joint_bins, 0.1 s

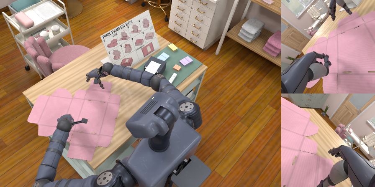R joints 64 24 -65 55 55 -50 13, 733 -182 900, 0 0 -100, 96 27 1, 96, tips 15 -12 123, 21 106 124, 4 106 125, -13 107 122, -28 104 102. L joints 55 38 -70 97 43 -58 34, 580 116 900, 0 0 -100, -90 43 0, 0, tips 33 -80 94, 28 -109 123, 5 -40 66, -10 -37 62, -22 -37 56. Torso joints 752. Base. Camera -186 365 2233, 40 -43 -81, -70 -71 3

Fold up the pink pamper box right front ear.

128 128 128 128 128 128 128 255 147 144 127 129 136 124 128 134 127 128 132 127 128 129 128 128 128 128 128 128 128 128 0 128 128 128 128 128 128 128 128 128 128 128 127 128 127 127 128 128 128 128
